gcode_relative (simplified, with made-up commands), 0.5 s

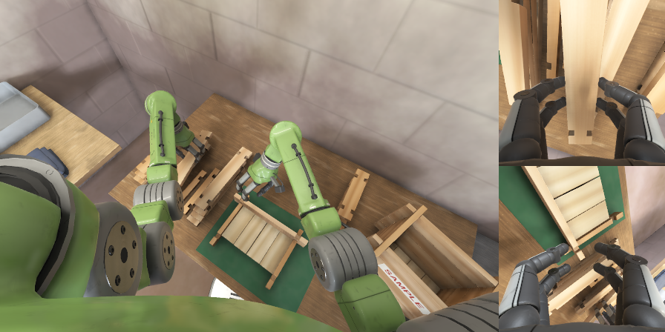R 394 80 134, -30 30 -91, -62 66 42, 37, tips 18 -27 146, 18 27 146, -18 26 147, -18 -27 146. L 516 341 88, -3 -18 -98, 17 97 -18, 44, tips 18 30 146, 18 -30 146, -18 -30 146, -18 30 146. Base. Head 13 60. Camera 99 17 838, 48 11 -87, 22 -97 0

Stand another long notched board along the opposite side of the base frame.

T1 G91 G1 X39.6 Y80.9 Z24.6 A12.3 B11.0 C-14.9 S37.6
T2 G91 G1 X-17.1 Y-47.3 Z19.8 A-18.5 B2.4 C18.2 S29.1
